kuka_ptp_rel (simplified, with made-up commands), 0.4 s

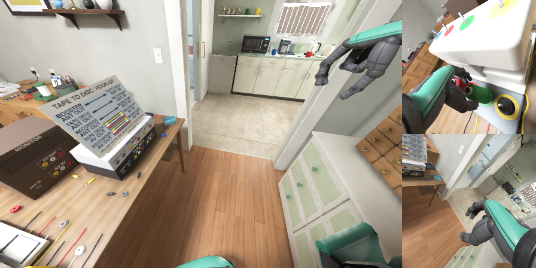R joints 93 113 -47 128 103 -81 20, 314 -398 544, 14 -1 -99, 99 0 14, 44, tips 16 17 125, 24 76 125, 6 76 125, -10 40 66, -21 39 59. L joints 104 127 -123 81 111 -33 -41, 172 720 135, 0 2 -100, -94 -34 -1, 54, tips 15 -12 124, 24 -81 126, 7 -82 126, -10 -41 65, -22 -39 59. Torso joints 330. Base. Head -15 38. Camera 104 -23 656, 73 -21 -65, -27 -96 1

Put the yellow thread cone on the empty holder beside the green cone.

R: PTP_REL {A1 -0.05, A2 -0.14, A3 0.11, A4 0.04, A5 -0.07, A6 -0.08, A7 0.15}
R: GRIP(44.0)
L: PTP_REL {A1 -4.68, A2 1.38, A3 6.96, A4 3.34, A5 -1.26, A6 -3.04, A7 3.39}
L: SET_ring({ring_x 0.0, ring_y 0.9, ring_z 1.3})
